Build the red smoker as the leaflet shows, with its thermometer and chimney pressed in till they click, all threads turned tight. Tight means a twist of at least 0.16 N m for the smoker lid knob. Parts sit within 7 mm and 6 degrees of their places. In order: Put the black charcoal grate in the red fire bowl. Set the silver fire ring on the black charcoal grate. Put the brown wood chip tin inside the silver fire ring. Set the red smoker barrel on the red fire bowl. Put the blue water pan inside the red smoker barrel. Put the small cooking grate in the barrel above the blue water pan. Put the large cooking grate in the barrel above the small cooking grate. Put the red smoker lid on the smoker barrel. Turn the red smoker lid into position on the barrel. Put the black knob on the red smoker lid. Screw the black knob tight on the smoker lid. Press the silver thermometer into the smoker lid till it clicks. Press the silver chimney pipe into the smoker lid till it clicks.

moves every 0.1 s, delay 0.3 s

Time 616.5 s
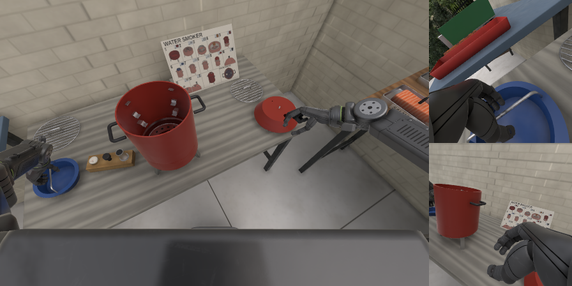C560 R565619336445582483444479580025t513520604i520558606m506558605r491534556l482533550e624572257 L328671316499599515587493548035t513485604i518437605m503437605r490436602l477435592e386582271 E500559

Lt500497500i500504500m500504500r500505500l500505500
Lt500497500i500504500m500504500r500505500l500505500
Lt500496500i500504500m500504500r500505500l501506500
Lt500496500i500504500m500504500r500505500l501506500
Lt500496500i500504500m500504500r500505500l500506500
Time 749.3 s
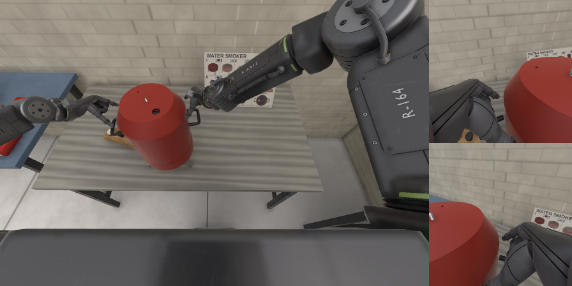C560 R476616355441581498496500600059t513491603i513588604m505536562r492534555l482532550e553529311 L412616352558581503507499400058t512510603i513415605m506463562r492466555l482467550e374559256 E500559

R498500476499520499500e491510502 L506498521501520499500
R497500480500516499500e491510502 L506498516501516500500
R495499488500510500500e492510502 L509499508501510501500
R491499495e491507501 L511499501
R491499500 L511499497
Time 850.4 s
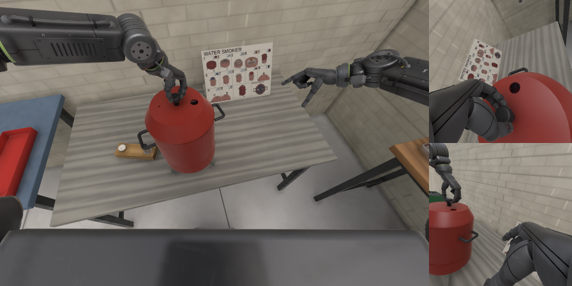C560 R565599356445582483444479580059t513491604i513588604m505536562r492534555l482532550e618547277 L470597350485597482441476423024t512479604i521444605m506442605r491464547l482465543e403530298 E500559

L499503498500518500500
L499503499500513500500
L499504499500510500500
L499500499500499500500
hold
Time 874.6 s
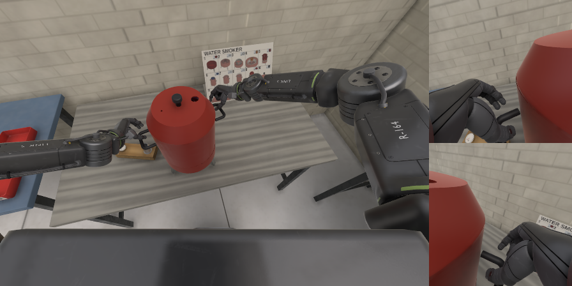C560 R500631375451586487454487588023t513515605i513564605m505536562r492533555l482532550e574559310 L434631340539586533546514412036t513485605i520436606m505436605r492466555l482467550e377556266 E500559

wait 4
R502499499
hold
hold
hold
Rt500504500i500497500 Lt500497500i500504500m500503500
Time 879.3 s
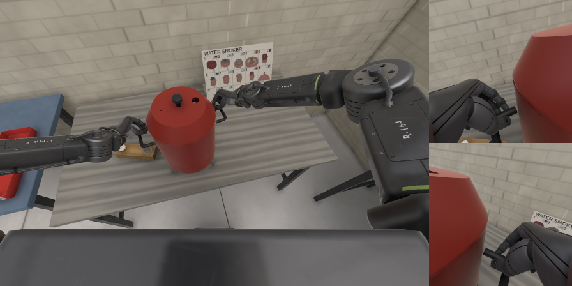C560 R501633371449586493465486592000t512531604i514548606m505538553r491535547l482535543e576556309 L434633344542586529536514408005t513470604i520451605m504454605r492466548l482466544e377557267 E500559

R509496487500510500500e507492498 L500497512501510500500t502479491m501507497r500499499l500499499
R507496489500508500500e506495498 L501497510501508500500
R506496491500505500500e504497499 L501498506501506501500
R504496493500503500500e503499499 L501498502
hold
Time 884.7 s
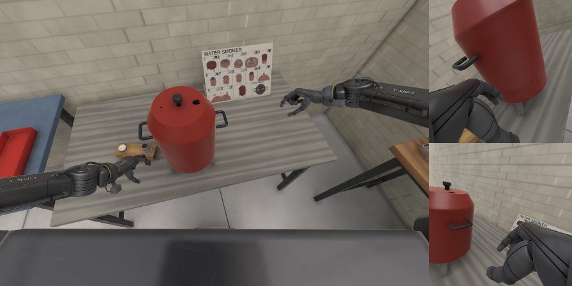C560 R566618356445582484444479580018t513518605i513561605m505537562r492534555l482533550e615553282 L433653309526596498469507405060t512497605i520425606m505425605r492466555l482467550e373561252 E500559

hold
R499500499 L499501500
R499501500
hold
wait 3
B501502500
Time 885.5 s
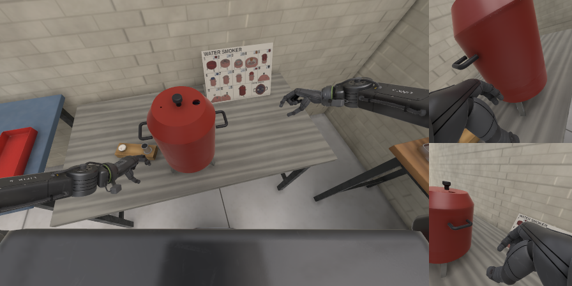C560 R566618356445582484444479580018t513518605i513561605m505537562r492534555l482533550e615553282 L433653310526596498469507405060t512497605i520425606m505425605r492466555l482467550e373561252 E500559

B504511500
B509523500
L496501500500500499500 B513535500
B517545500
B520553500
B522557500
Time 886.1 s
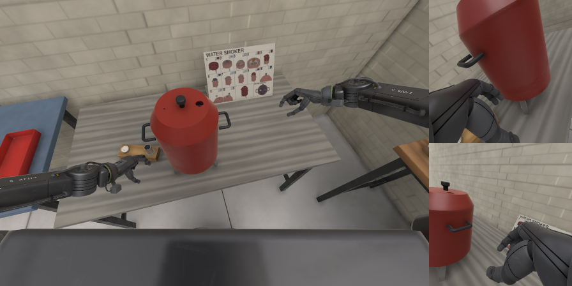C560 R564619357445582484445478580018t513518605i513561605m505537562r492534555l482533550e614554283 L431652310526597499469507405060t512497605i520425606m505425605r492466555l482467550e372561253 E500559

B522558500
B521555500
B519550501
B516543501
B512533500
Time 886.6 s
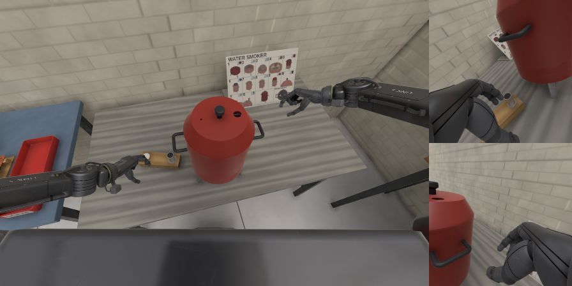C560 R566619356445582484444479580018t513518605i513561605m505537562r492534555l482533550e619554281 L433653309527596498469507405060t512497605i520425606m505425605r492466555l482467550e376561251 E500559

B508521500
hold
hold
hold
hold
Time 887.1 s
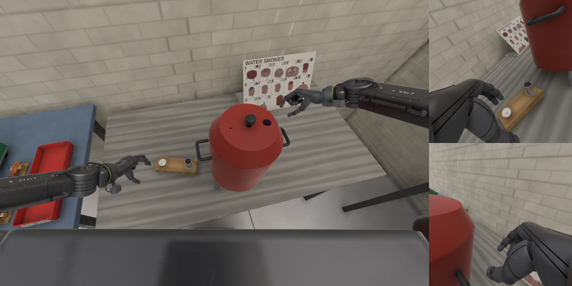C560 R567618356445582484444479580018t513518605i513561605m505537562r492534555l482533550e617553281 L434653309527596498469507405060t512497605i520425606m505425605r492466555l482467550e375561251 E500559

hold
R496499500
hold
hold
hold
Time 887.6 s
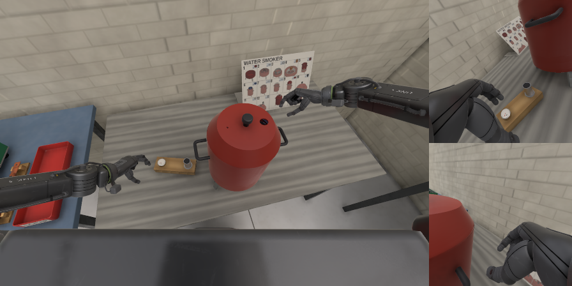C560 R565619357445582484444479580018t513518605i513561605m505537562r492534555l482533550e615554282 L432653310527596498469507405060t512497605i520425606m505425605r492466555l482467550e372561252 E500559

hold
hold
hold
L500505504500502501500
L502510509501505503500
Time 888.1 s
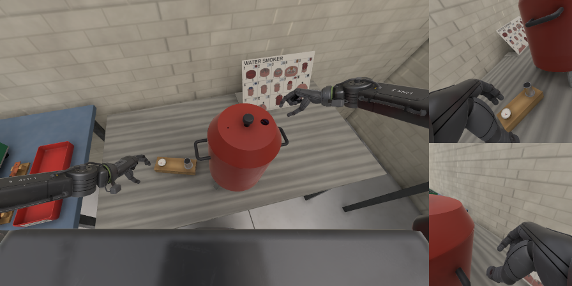C560 R565619356445582484444479580018t513518605i513561605m505537562r492534555l482533550e615554282 L432653310527596498469507405060t512497605i520425606m505425605r492466555l482467550e372561252 E500559

L504519518502509505500
L504526525502513507500
L505533531503516509500
L505535535503518510500
L506537536504519510500
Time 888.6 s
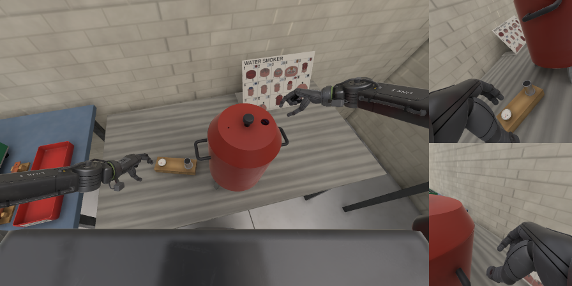C560 R565618356445582484444479580018t513518605i513561605m505537562r492534555l482533550e615554282 L433657314523597498463507408060t512497605i520425606m505425605r492466555l482467550e374563256 E500559

L506537536504519510500
L506536534503518510500
L506532531503516509500
L504525525503512508500
L503518517502509506500
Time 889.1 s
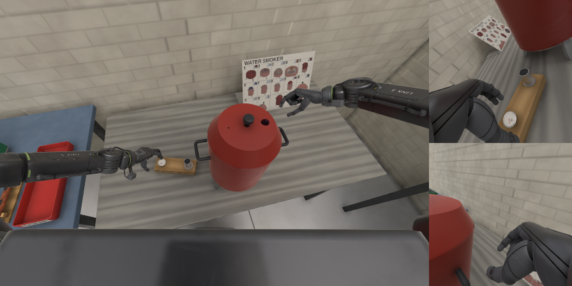C560 R565619356445582484444479580018t513518605i513561605m505537562r492534555l482533550e615553282 L435673328509600498439504421060t512497605i520425606m505425605r492466555l482467550e384572274 E500559

L502510509
hold
hold
hold
hold
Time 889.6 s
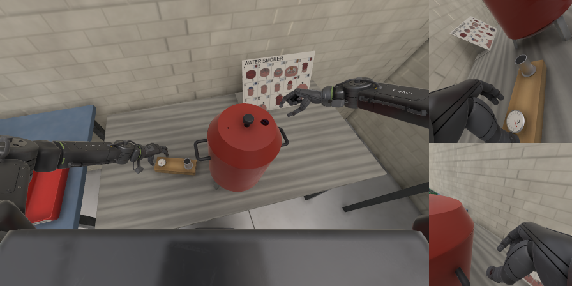C560 R565619356445582484444479580018t513518605i513561605m505537562r492534555l482533550e615553281 L436682337500600499427500431060t512497605i520425606m505425605r492466555l482467550e394578285 E500559

L499508499501500500500
L499515499
L499521499
L500522499
L500520499
L500515499
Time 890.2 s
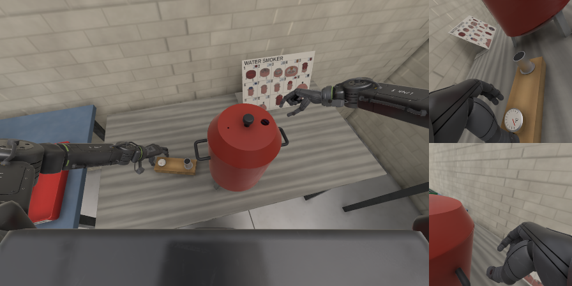C560 R565619356445582484444479580018t513518605i513561605m505537562r492534555l482533550e615553282 L436685337500600500427500431060t512497605i520425606m505425605r492466555l482467550e395581285 E500559

L500509499
hold
hold
hold
hold
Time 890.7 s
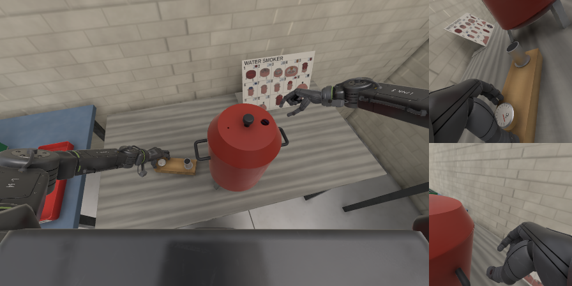C560 R565619356445582484444479580018t513518605i513561605m505537562r492534555l482533550e615553282 L436692337500600500427500431060t512497605i520425606m505425605r492466555l482467550e399588283 E500559

hold
Lt500497500i500504500m500505500
hold
Li500504500m500505500
Lt500498500i500504500m500505500
Lt500498500i500504500m500505500
Lt500498500i500504500m500505500
Lt500497500i500505500m500505500
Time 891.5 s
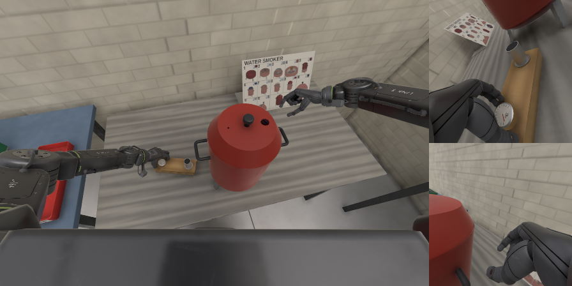C560 R565619356445582484444479580018t513518605i513561605m505537562r492534555l482533550e615553282 L436692337500600500427500431052t512495605i520429606m505430605r492466555l482467550e400589283 E500559

Li500505500m500505500
Lt500497500i500505500m500505500
Lt500497500i500506500m500505500
Lt500496500i500506500m500505500
Lt500495500i500506500m501500500
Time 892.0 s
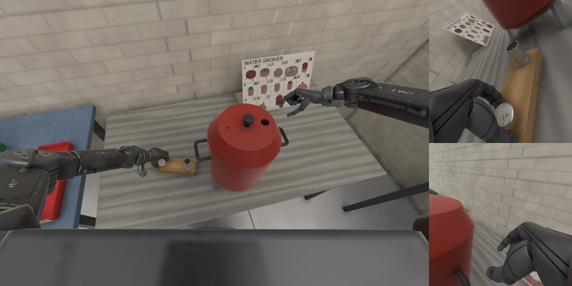C560 R565619356445582484444479580018t513518605i513561605m505537562r492534555l482533550e615553282 L436692337500600500427500431043t512492605i520436606m505437605r492466555l482467550e400589283 E500559

Lt500499499i500502499m500501499
Lt501489498i499506498m500506497r500500499l501500499
Lt502479496i499510497m500511496r500500497l501500498
Lt502474494i498513497m500513496
Ll501500498
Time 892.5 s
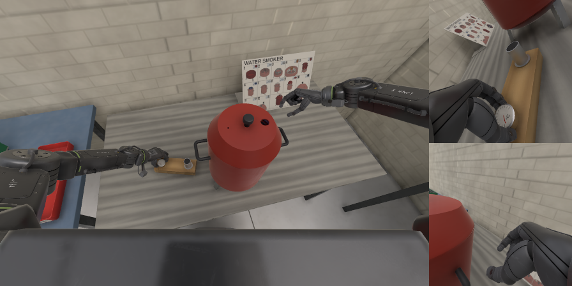C560 R565619356445582484444479580018t513518605i513561605m505537562r492534555l482533550e615553282 L436692337500600500427500431036t512489605i520441606m505441606r492466555l482467550e399589283 E500559

Lt502474494i498514496m499513496r500500498l500500498
Lr500500498
Lr500500498l500500498
hold
Lr500500498l500499498
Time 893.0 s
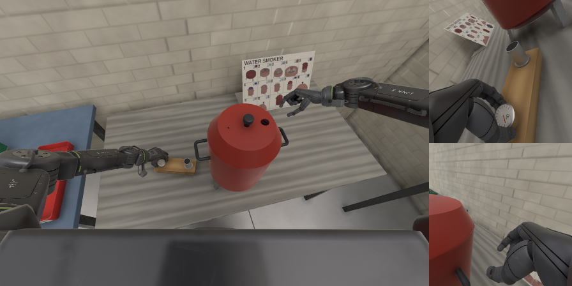C560 R565619356445582484444479580018t513518605i513561605m505537562r492534555l482533550e615553282 L436692337500600500427500431033t513488604i520442605m505443605r492466551l482467546e400589283 E500559

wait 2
L500493499r500499498l500499499
L500486499
L500479499
L500474499
L501467499t502473493r499499499l500500499
L503460500
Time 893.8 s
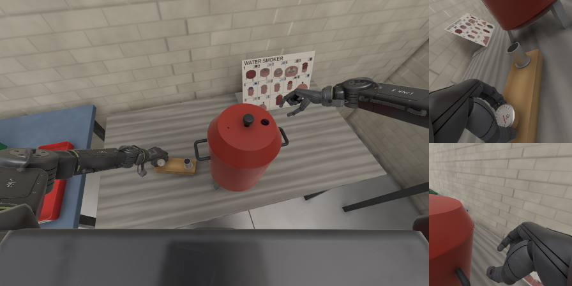C560 R565619356445582484444479580018t513518605i513561605m505537562r492534555l482533550e615553282 L436691337500600500427500431033t513488604i520442605m505443605r492465548l482465544e399587283 E500559

L509452503500499500500
L516445505
L522440507500498500500
L525438508499497500500
L526437509499497500500
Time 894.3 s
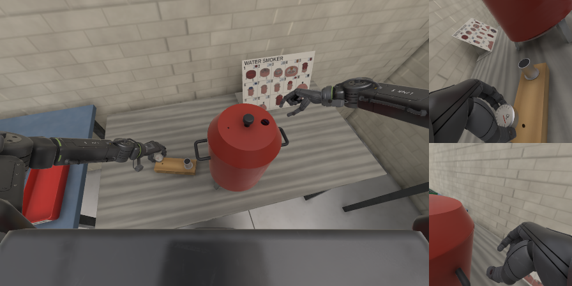C560 R565619356445582484444479580018t513518605i513561605m505537562r492534555l482533550e615553282 L437676338500600501427501431032t513488604i520442605m505443605r491464547l481465543e393573286 E500559

L526436510499497500500e510445513
L526436510e507451506
L526436509499498500500e509456504
L527437508500498500500e511457503
L528438507500497500500e513457502
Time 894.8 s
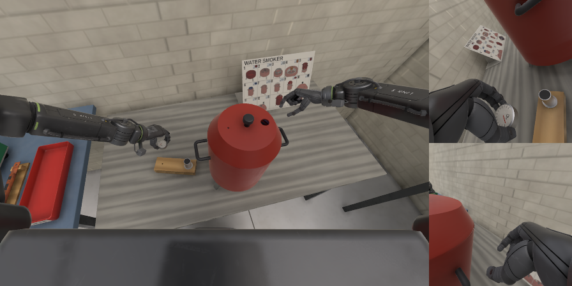C560 R565619356445582484444479580018t513518605i513561605m505537562r492534555l482533550e615553282 L448648342500600501431501428032t513487604i520442605m505443605r491464547l481465542e395546294 E500559

L530439505500497500500e512462500
L533440504499496500500e509470499
L536442500499496500500e506482499
L540444497499496500500e503491500
L543448492500496500500e506498504
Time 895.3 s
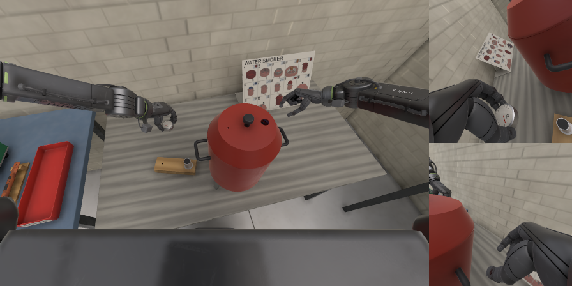C560 R565618356445582484444479580018t513518605i513561605m505537562r492534555l482533550e615553282 L460622346500600501434501425032t513487604i520442605m505443605r491464547l481465542e398529294 E500559

L546451488500496500500e514495509
L550457483500495499500e523488513
L554463479500494499500e532482516
L556471475500494499500e539482518
L557478471500494500500e545482518
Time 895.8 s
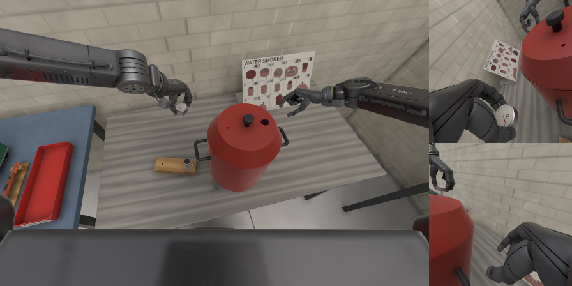C560 R565619356445582484444479580018t513518605i513561605m505537562r492534555l482533550e615553282 L478599344499600500438500421032t513487604i520442605m505443605r491464547l481465542e403525295 E500559

L555485469500494500500e547485518
L551491468500495500500e547488516
L540495473500496499500e540493512
L528498479500497499500
L515499487
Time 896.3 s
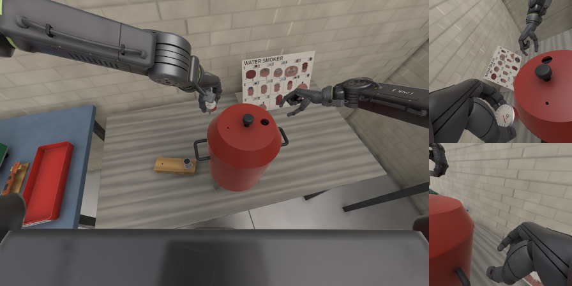C560 R565619356445582484444479580018t513518605i513561605m505537562r492534555l482533550e615553282 L499589335499600500445500416032t513487604i520442605m505443605r491464547l481465542e416519301 E500559

hold
hold
hold
hold
hold
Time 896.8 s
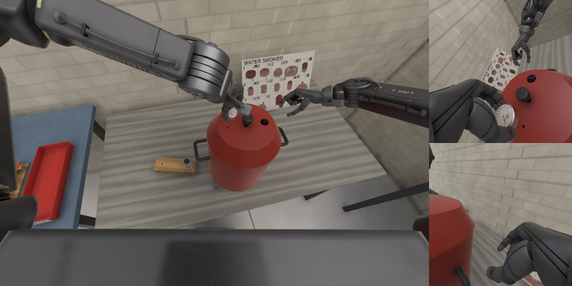C560 R565618356445582484444479580018t513518605i513561605m505537562r492534555l482533550e615553282 L511588327500600500449500414032t513487604i520442605m505443605r491464547l481465542e428517305 E500559

L498504499501501499500
L497509498501503499500
L496514498
L497515498
L498511498
hold
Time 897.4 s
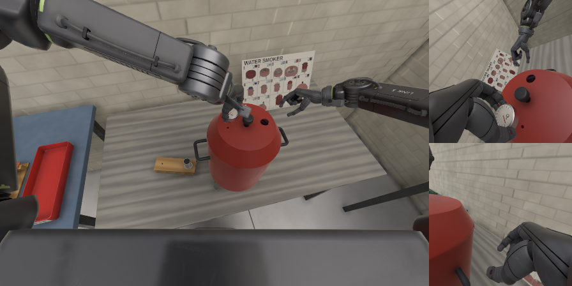C560 R565618356445582484444479580018t513518605i513561605m505537562r492534555l482533550e615553282 L511590327500600501447501415032t513487604i520442605m505443605r491464547l481465542e427518305 E500559

hold
hold
hold
hold
Lt501474494m500513495
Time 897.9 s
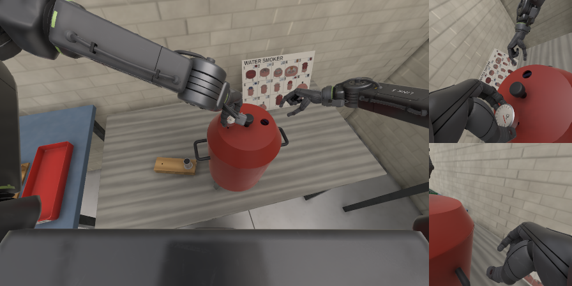C560 R565618356445582484444479580018t513518605i513561605m505537562r492534555l482533550e615553282 L511594327500600501446501416032t513487604i520442605m505443605r491464547l481465542e427521306 E500559

L498499499
hold
L498499499
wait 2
L499500499
L499503499
L499505499
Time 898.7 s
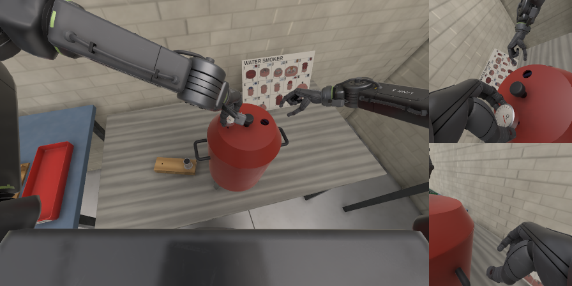C560 R565618356445582484444479580018t513518605i513561605m505537562r492534555l482533550e615553282 L510594327500600501446501416033t512488604i520442605m505443605r491464547l481465542e427521306 E500559

L498506498
L498506498
L499507498
L499507499
L499507499
L499505499
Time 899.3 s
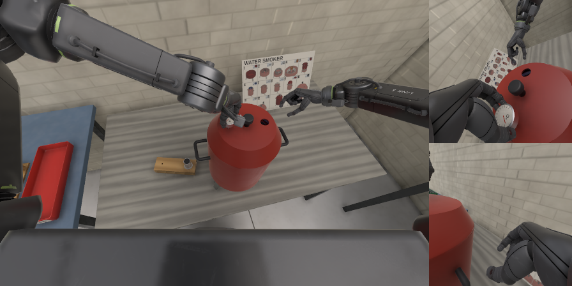C560 R565618356445582484444479580018t513518605i513561605m505537562r492534555l482533550e615553282 L510596327500600501446501416033t512488604i520442605m505443605r491464547l481465542e427522307 E500559

hold
L499499499
hold
hold
hold
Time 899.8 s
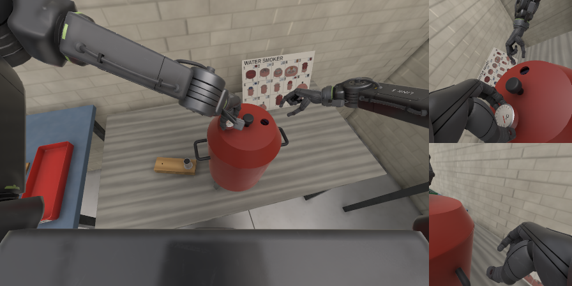C560 R565618356445582484444479580018t513518605i513561605m505537562r492534555l482533550e615553282 L511598327501600501446501416032t512488604i520442605m505443605r491464547l481465542e428524308 E500559

hold
Lt503473494
L499500499t504469491i498515495m500515493
L499502499t504468490i498516495
L499505499
